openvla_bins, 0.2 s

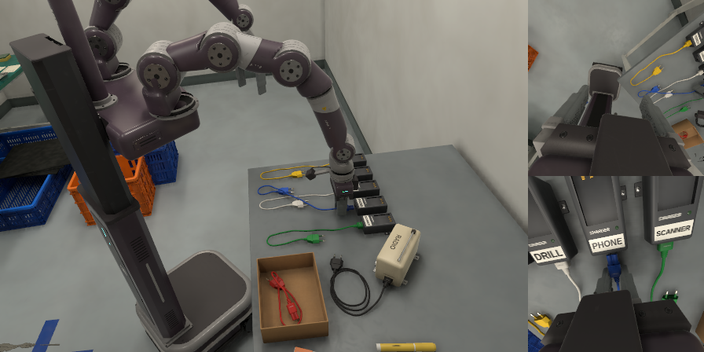R 234 99 1160, 10 79 61, 5 61 -79, 19. L -41 -304 1285, 11 79 61, 66 40 -63, 94. Camera 1605, -11 -79 -61

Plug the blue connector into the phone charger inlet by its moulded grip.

131 128 128 128 128 128 0 128 128 128 128 128 128 255
